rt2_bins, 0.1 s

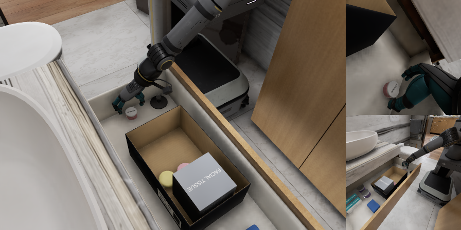R 259 -433 49, -14 -1 -99, -10 -99 2, 62, tips 13 2 104, 18 77 105, 3 76 105. Camera 861 -641 827, -51 32 -80, 53 85 0

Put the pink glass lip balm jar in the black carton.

0 128 128 123 128 126 126 83 128 131 128 128 126 128 128 126 128
